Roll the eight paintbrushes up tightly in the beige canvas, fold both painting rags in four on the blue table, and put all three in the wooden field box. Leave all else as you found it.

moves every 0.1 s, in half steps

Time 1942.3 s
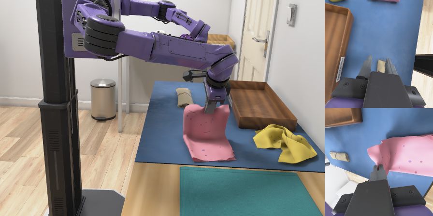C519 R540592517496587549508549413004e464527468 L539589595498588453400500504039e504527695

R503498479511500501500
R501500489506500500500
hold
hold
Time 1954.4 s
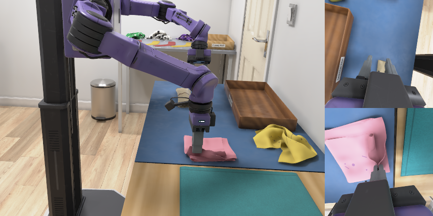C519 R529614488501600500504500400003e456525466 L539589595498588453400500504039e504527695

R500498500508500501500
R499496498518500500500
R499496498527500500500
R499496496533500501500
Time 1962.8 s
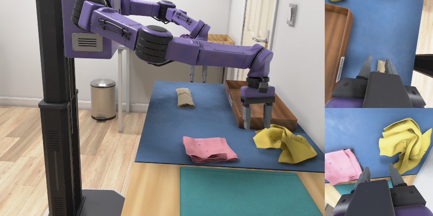C519 R578601505508599485599494511055e495535490 L539589595498589453400500504039e504527695

R532512515494456500500
R527512513494456500500
R522514510494458500497
R518514508494462500500e506512513
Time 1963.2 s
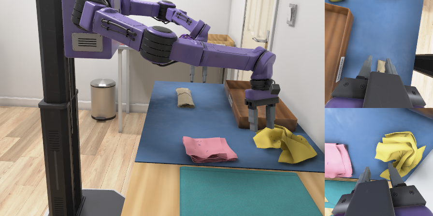C519 R584603508512598485592495539052e498536494 L539589595498588453400500504039e504527695

R512512505494466500500e501512507
R508510503496472501500
R505506503497478500500
R504504502497484500500
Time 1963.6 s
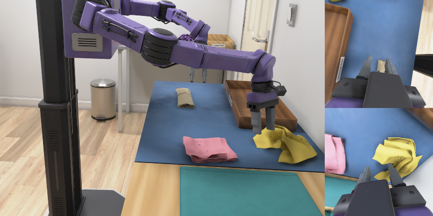C519 R586605509514598484583497555052e498537495 L539589595498588453400500504039e504527695

R502502499499490498500
hold
R500500500500498500500
hold
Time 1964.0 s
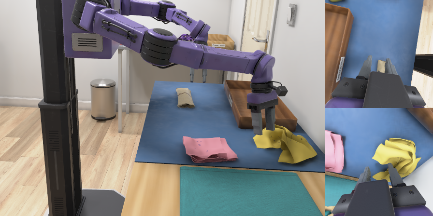C519 R586605509515598484581497559052e498537495 L539589595498588453400500504039e504527695

hold
R500500500
hold
R499504498
R500510500
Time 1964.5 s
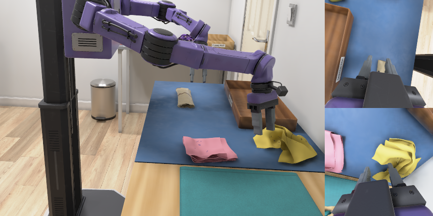C519 R586606509515598484581497559052e498537495 L539589595498588453400500504039e504527695

R500518500
R500526503
R498532501498500501500
R498536501
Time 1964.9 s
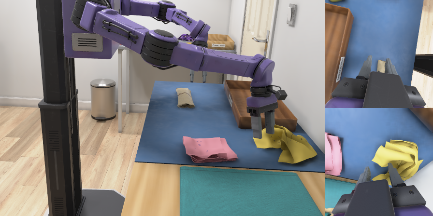C519 R586609509515598484581497559052e498538496 L539589595498588453400500504039e504527695

R500536500
R500536500
R500532500
R500528500
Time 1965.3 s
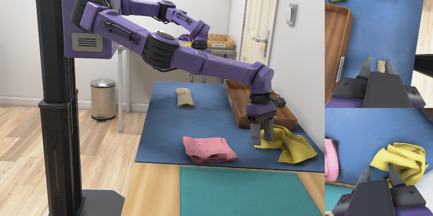C519 R586616509514598484581498559052e499541498 L539589595498588453400500504039e504527695

R501520502e501514510
hold
hold
hold
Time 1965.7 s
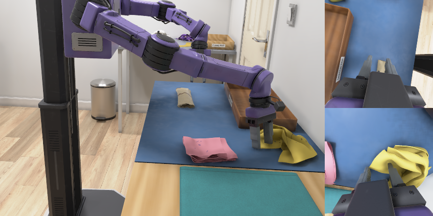C519 R586618509515598484581498559052e499542500 L539589595498588453400500504039e504527695

hold
R500502500501500502496
hold
R500502500498500501496
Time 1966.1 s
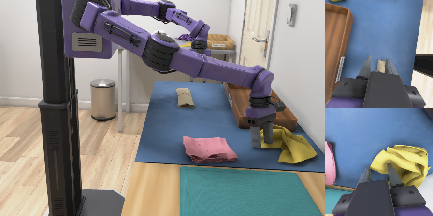C519 R586618509514598485581498559044e499542500 L539589595498588453400500504039e504527695

hold
R500502500500500500496
R501502502
R501502502500500500496
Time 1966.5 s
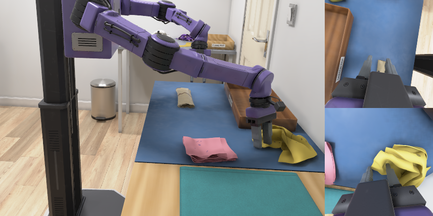C519 R586618510515598485581497559036e499542500 L539589595498588453400500504039e504527695

R501502502500500500500
R501502502500500500496
hold
R501502502502500499496
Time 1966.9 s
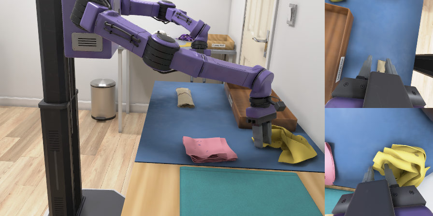C519 R587618510515598485581497559028e500542500 L539589595498588453400500504039e504527695

hold
R503502500500500497496
R503502500502500496500
R503502500503500495496
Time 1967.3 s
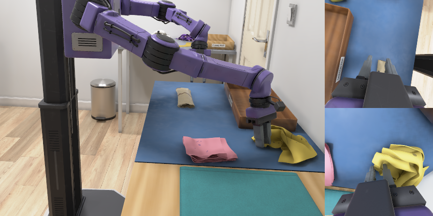C519 R587618510516598485580495559024e499542499 L539589595498588453400500504039e504527695

R500502500505500493500
R500502500505500496496
R500502500503500497500
R500502500502500499496
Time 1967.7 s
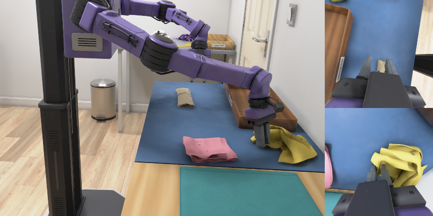C519 R587618510519597488580491559012e498542498 L539589595498588453400500504039e504527695

hold
R499502498500500500497
hold
R499502498498500501497
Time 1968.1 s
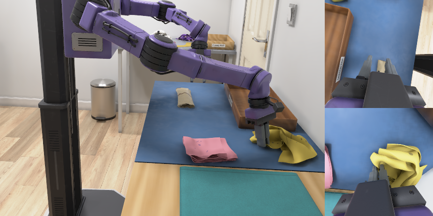C519 R587618510520597488580491559004e498542497 L539589595498588453400500504039e504527695

hold
R500502500500500500497
R500502500500500500500
hold
R500502500500500500505
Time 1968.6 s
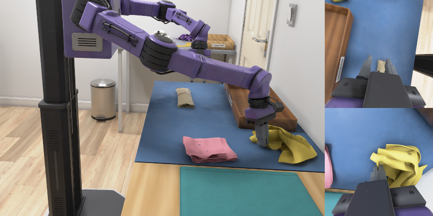C519 R587618510519597488580491559003e498542497 L539589595498588453400500504039e504527695

R500500500
R497496500500502503500
R494488502501506504500
R490478506501510507500
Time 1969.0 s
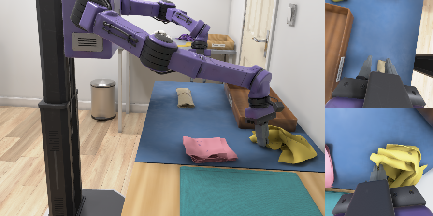C519 R587617510518598488581492558003e498542497 L539589595498588453400500504039e504527695

R484468512502514509500
R476458515502516511500
R472458519503520513500e500490494
R467464526505522514500e498490494
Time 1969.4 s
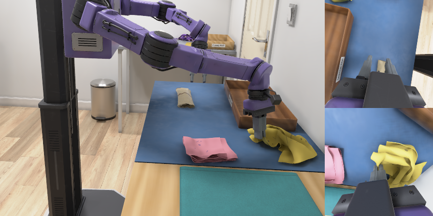C519 R583611513512599488586496551003e498539496 L539589595498588453400500504039e504527695

R462470530508524512500e495492488
R458476537508524509500e490488482
R452480542510524505500e483492475
R449482547510526505500e482494476
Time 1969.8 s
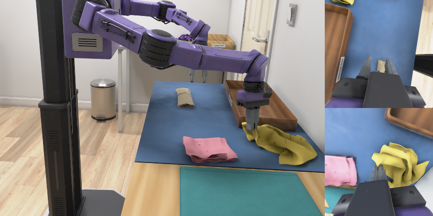C519 R577607518505599491592499538003e496538493 L539589595498588453400500504039e504527695

R446484550512526505500
R445488553512526505500
R447492554511526504500
R448496553510526502500
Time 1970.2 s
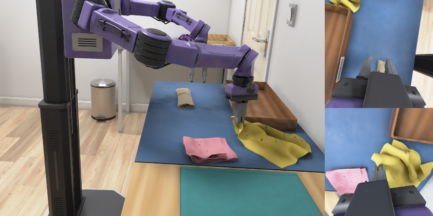C519 R568604527503600496597498524003e493537489 L539589595498588453400500504039e504527695

R452500552509524498500
R453504549506524495500
R455508549504524489500e480506483
R456512547501524489500e483508486
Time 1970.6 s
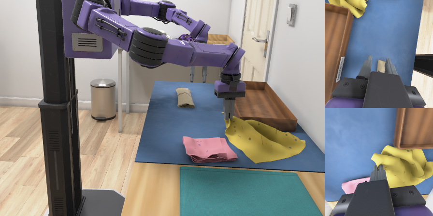C519 R560605535505600499599495509003e490536486 L539589595498588453400500504039e504527695

R457518548501524486500e482514489
R457522545501524486500
R458528547501522486500
R460530545499522487500
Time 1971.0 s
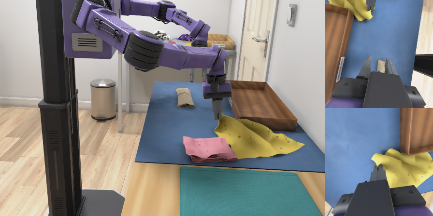C519 R552608543513599499599486495003e488538484 L539589595498588453400500504039e504527695

R465530541499520487500
R469528538499518490500
R477522528501514492500
R485516519500510494500
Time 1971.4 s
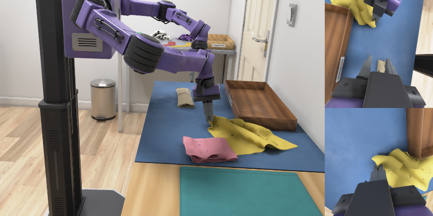C519 R547613549519598496597480485003e488540485 L539589595498588453400500504039e504527695

R491508511
hold
hold
hold
hold
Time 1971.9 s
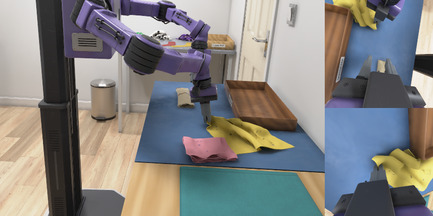C519 R546614551521598496596479482003e488541485 L539589595498588453400500504039e504527695

R501500502500502500500 L502502509
R504500507 L504502520500500500504
R506498516503504500500 L507506539503500500500e487504522
R510496523503506500500 L511508552506500500506e482506529
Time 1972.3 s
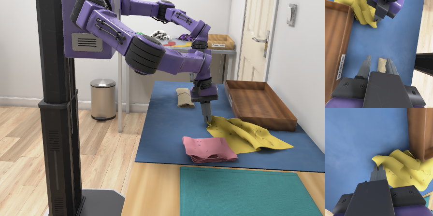C519 R546614552521598497596479481003e489541486 L540590599498589454400500504045e503527697

R515494532506508500500 L513510563
R517494538506510500500 L514510565506500500500
R517496541506510500500e521512527 L512510566506500500500
R514496543506510500500 L514510565507500499504
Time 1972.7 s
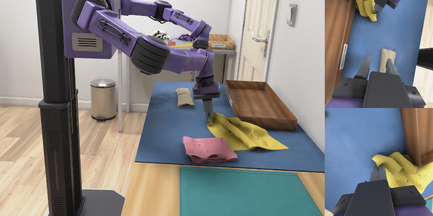C519 R549613558520598498595480475003e492542490 L542591609498590457400500504049e499527702

R511498543507510502500 L514510565507500499500
R510498545508510501500 L515510566507502499500
R508498546507510502500 L514510568506500500500
R504500547506510500500 L513510563506500500503e478504524
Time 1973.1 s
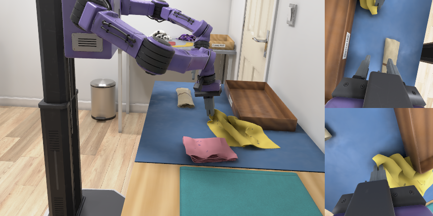C519 R550613566519598501593482469003e495543495 L544593621498592460400500504052e495526707

R504500547506510500500e516510528 L511508552506500500500
R503502546506510500500e515514529 L509506537
R503504546507508502500 L504504523
R503506546507508502500
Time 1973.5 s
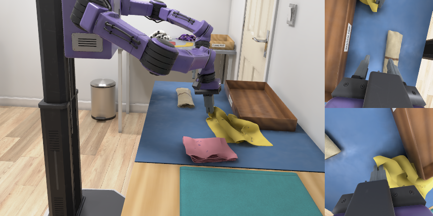C519 R551613573518598503592484464003e498545500 L545594627498593462400500505052e493527710

R503506546507508502500
R501506547505510503500
R503506546505508503500e513512534
R501508544504508502500
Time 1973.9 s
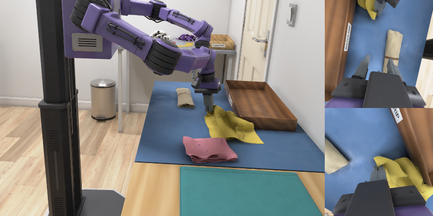C519 R551615581517598505590487459003e501546506 L545594627498593462400500505052e492527710

R503508540506508500500
R500508534
R500506524503504500500
R499504517501504502500
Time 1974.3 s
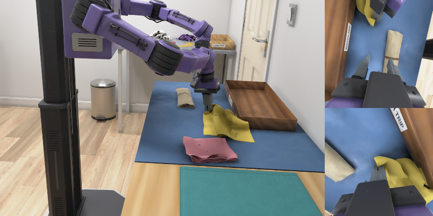C519 R551616587517598507589488455003e503548510 L545594627498593462400500505052e492527710

hold
R501502504
hold
hold
hold
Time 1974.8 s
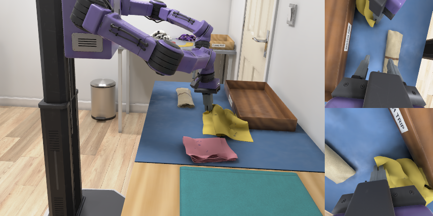C519 R551616588516598507588489454003e503548511 L545594627498593462400500505052e492527710

R497502503500500503500
R494504502497500505500
R493508504497500508500
R493508504495500510512
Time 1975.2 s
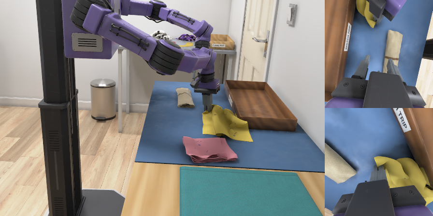C519 R551617588513599505588491454003e504548512 L545594627498593462400500505052e492527710

R490506506
R490502506498500504521
R487498506e498504501
R488496505e497506500
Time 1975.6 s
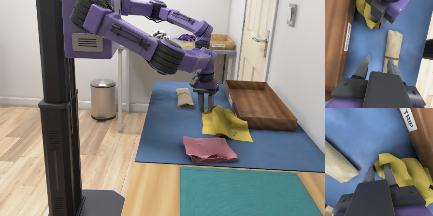C519 R549617589510599504589493454030e504548514 L545594627498593462400500505052e492527710

R490492504500498500500
R496488501500494500500
R497478497499488498500
R499468490497480500504
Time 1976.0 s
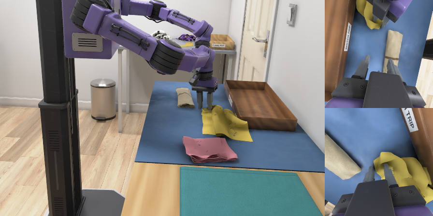C519 R548616589511599505590492457030e504548513 L545594627498593462400500505052e492527710

R496460477497474500500
R494454466497468503500
R492456451497466503500e486480454
R490456443497464503505e481482448
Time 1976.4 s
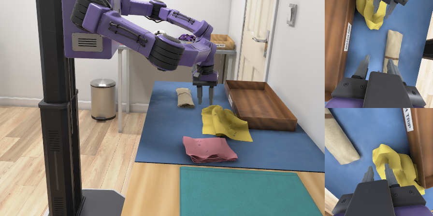C519 R547608583509599505597492476039e503544508 L545594627498593462400500505052e492527710

R488462431497464503500e473486441 L500500497502502499500
R487466424496464501500 L502500493504506499500
R485472415496464501500 L503502479507514496500
R485476412496464501504 L504506462512520495500
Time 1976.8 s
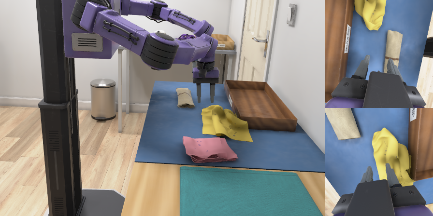C519 R545602570508600504600492497043e498541497 L546594625498593465400501509052e494527709

R485478410497464503500e455482436 L505512445513522494500
R485482410497464503500e450488440 L508514432513522494500
R485488410497464503500e449490444 L509516426512520495500
R485492412496466501505e450486448 L510516423509520495500
